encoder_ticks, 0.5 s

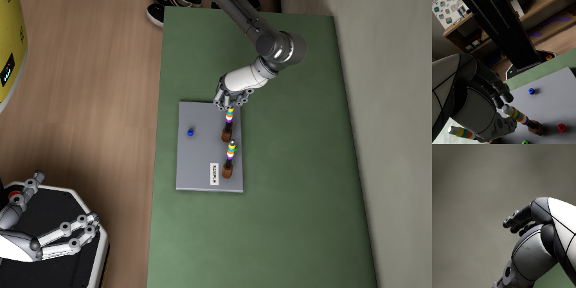R joints -9 37 66 130 -80 68 -107, 362 -419 558, 54 84 7, 84 -54 -4, 104, tips 9 -10 133, 25 112 135, 7 113 135, -11 113 131. L joints 68 36 -65 72 110 -101 -111, 619 158 165, 0 0 -100, 95 33 0, 22, tips 15 -32 134, 26 -69 135, 7 -70 135, -11 -44 71. Torso joints 827. Base. Camera 586 -930 1444, 0 60 -80, 99 11 9
1951,2466,2796,3525,1137,2820,833,104,9,-10,133,25,112,135,7,113,135,-11,113,131,2822,2455,1307,2869,3305,898,784,22,15,-32,134,26,-69,135,7,-70,135,-11,-44,71,827,0,0,2048

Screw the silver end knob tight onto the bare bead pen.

1951,2465,2796,3524,1138,2821,832,104,9,-10,133,25,112,135,7,113,135,-11,113,131,2746,2579,1352,3027,3309,1175,1184,22,16,-32,134,26,-69,135,7,-70,135,-11,-44,71,828,0,0,2048
